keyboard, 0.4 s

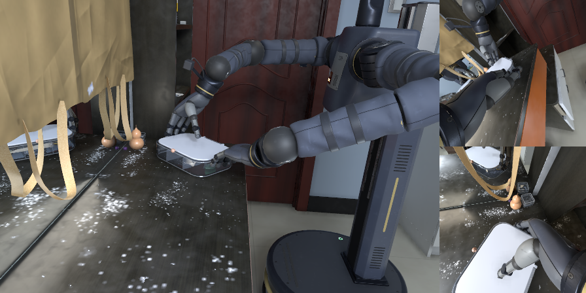R -90 313 938, -1 85 -53, -77 33 54, 96, tips 15 -12 123, 21 110 123, 4 110 124, -13 109 121, -28 104 102. L 72 363 773, -15 94 30, 43 33 -84, 14, tips 69 -87 86, 30 -116 117, 7 -117 127, -18 -111 121, -43 -98 103. Camera 621, 2 34 94, 100 -6 0

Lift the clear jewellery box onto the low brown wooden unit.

R> r12 x4 index 0 -3 1 middle 0 -3 1 ring 0 -2 0 L> r13 z6 middle 0 -4 -2 ring -1 -4 -1
